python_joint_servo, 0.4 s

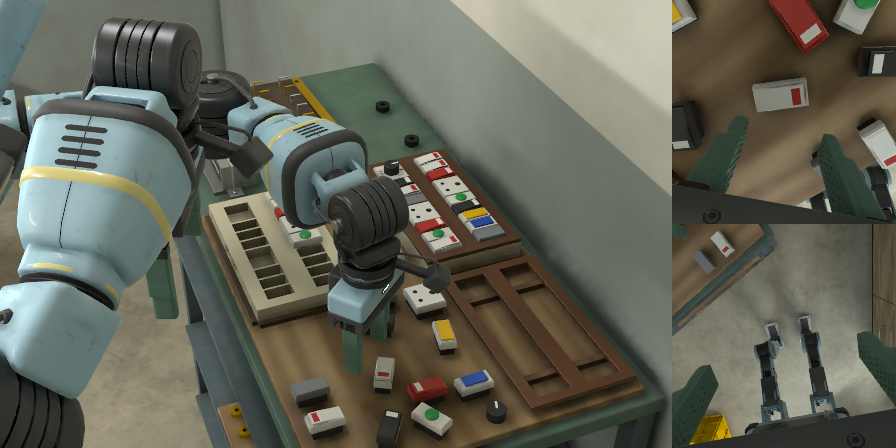R joints 143 18 -71 89 -64 114 -99, 428 -62 359, 0 0 -100, 0 -100 0, 110. L joints 116 22 -87 75 -92 92 27, 596 124 75, -1 0 -100, -43 -90 0, 56. Torso joints 389. Base. Camera 628 -751 934, -6 79 -60, 100 6 -2
right.servo_j([2.501, 0.316, -1.247, 1.560, -1.120, 1.998, -1.727])
right.gripper.move(0.110)
left.servo_j([2.033, 0.387, -1.512, 1.304, -1.604, 1.613, 0.470])
left.gripper.move(0.056)
torso.move(0.389)
base.move(0.000, 0.000, 0.000)

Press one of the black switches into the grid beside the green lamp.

right.servo_j([2.501, 0.315, -1.247, 1.560, -1.120, 1.998, -1.726])
left.servo_j([2.039, 0.092, -1.508, 0.931, -1.616, 1.600, 0.617])
